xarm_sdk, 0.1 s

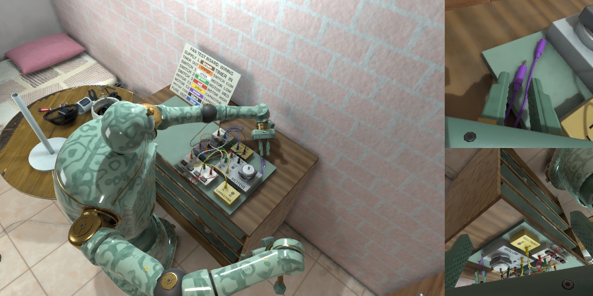R 594 -181 1062, -18 34 -92, -89 -46 0, 110. L 614 394 859, 23 -79 -57, -96 -28 0, 22. Base. Camera 455 -513 1948, -4 64 -77, 99 15 7
right.set_servo_cartesian([594.3, -180.7, 1061.7, 179.7, 23.0, -62.8])
right.set_gripper_position(850)
left.set_servo_cartesian([614.5, 393.7, 858.6, 179.6, -55.0, -73.4])
left.set_gripper_position(170)
base.move(0.0, 0.0, 0.0)

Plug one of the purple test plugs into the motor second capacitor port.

right.set_servo_cartesian([594.8, -181.2, 1061.2, 179.7, 23.0, -62.8])
left.set_servo_cartesian([622.7, 391.9, 845.3, 180.3, -54.7, -74.3])
